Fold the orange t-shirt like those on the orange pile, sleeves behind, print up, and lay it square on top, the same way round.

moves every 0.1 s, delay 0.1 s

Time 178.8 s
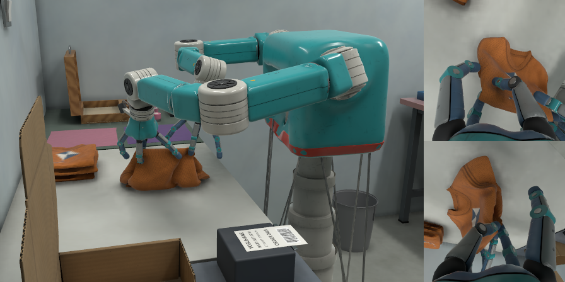C516 R484592547476595481497480402000t500505620i575500622m500512629r425500622e481538627 L454595540493595531505469595004t500504620i540500623m500486623r404500608e505546469

R504512488498500499500 L504511488
R504511488498500499500 L504511487
R504511488497500499500 L504510489
R504510489497500499500 L504509489
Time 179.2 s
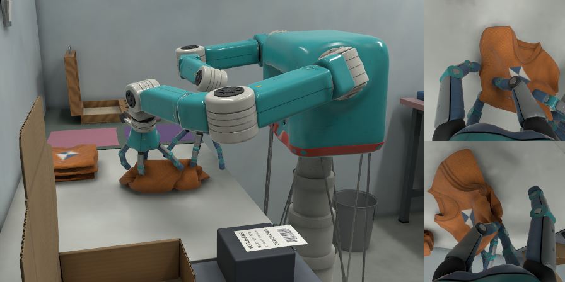C516 R485598542478595479496477403000t500505620i575500622m500512629r425500622e483543623 L455601535492594532505468595004t500504620i540500623m500486623r404500608e509548464

R504509490498500499500 L504509490501500500500
R504509491499500499500 L504509490
R504509491498500499500 L503507491
R503508492 L503506492
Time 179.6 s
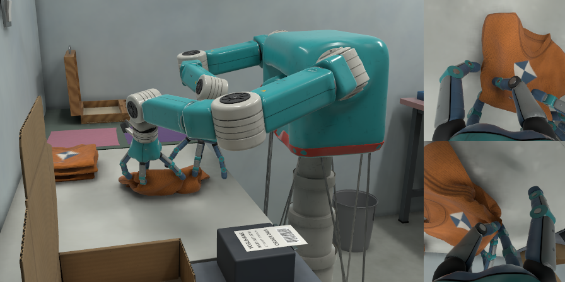C516 R486603537480595476496475403000t500505620i575500622m500512629r425500622e485547620 L457605531492594533505468594004t500504620i540500623m500486623r404500608e512551461

R503507493499500499500 L503506492
R503505493499500499500e502500496 L503505493
R502502496e501499498 L502503496
hold
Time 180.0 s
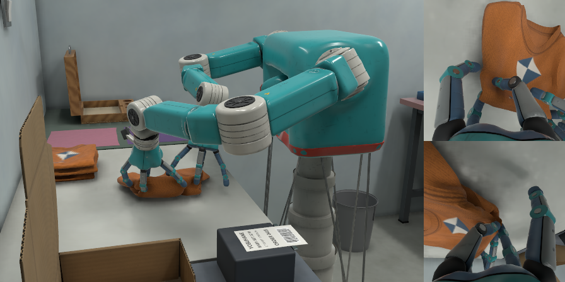C516 R488607533481595474495473404000t500505620i575500622m500512629r425500622e486549618 L458609527492594533505468594004t500504620i540500623m500486623r404500608e514552459

hold
hold
L501498500
hold
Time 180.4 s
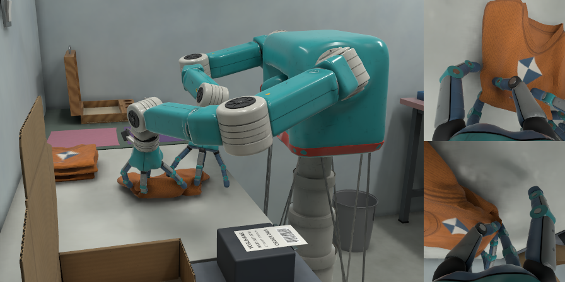C516 R488607533481595474495472404000t500505620i575500622m500512629r425500622e486549618 L458609526492594533505468594004t500504620i540500623m500486623r404500608e514552459

Lt500512501m500493500
hold
Lt500514502m500492500
Lt500517503m500490501
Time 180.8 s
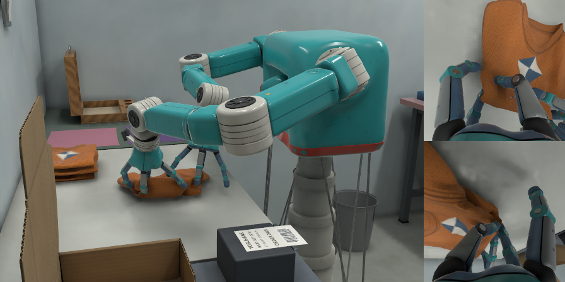C516 R488607533481595474495473404000t500505620i575500622m500512629r425500622e486549618 L458609526492594533505468594014t500511621i540500623m500484622r404500608e514552459

Lt500513502m500490501
Lm500491501
hold
hold
